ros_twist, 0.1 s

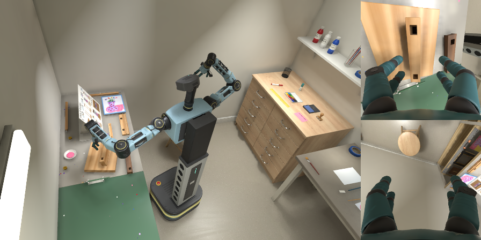R 321 -335 478, 35 0 -94, 0 100 0, 112, tips 19 -66 131, 19 66 131, -19 66 131, -19 -66 131. L 298 543 152, -14 -21 -97, -52 -81 26, 69, tips 19 43 131, 19 -43 131, -19 -43 131, -19 43 131. Base. Camera -835 875 1589, 52 -48 -70, -59 -80 12

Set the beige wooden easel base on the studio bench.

right_twist: {linear: {x: 0.000, y: 0.000, z: 0.000}, angular: {x: 0.00, y: 0.00, z: 0.00}}
right_gripper: {position: 0.112}
right_thumb: {thumb_x: 0.000, thumb_y: 0.000, thumb_z: 0.000}
right_index: {index_x: 0.000, index_y: 0.000, index_z: 0.000}
right_middle: {middle_x: 0.000, middle_y: 0.000, middle_z: 0.000}
right_ring: {ring_x: 0.000, ring_y: 0.000, ring_z: 0.000}
left_twist: {linear: {x: -0.007, y: -0.001, z: -0.026}, angular: {x: 0.00, y: 0.00, z: 0.00}}
left_gripper: {position: 0.069}
left_thumb: {thumb_x: 0.000, thumb_y: 0.000, thumb_z: 0.000}
left_index: {index_x: 0.000, index_y: 0.000, index_z: 0.000}
left_middle: {middle_x: 0.000, middle_y: 0.000, middle_z: 0.000}
left_ring: {ring_x: 0.000, ring_y: 0.000, ring_z: 0.000}
cmd_vel: {linear: {x: 0.000, y: 0.000}, angular: {z: 0.00}}
